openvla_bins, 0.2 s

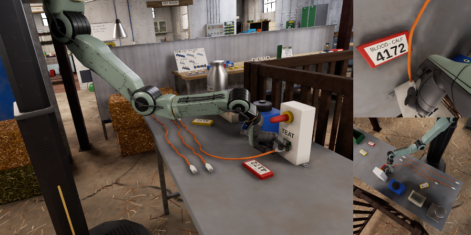R 385 120 845, 88 46 -9, -14 44 88, 5, tips 22 39 128, 24 70 131, 8 54 76, -14 52 68. Base. Camera 482, -9 -94 -34

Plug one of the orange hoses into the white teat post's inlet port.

131 127 128 128 128 128 0 128 131 126 129 125 126 128 128 129 128 128 128 128 128 128
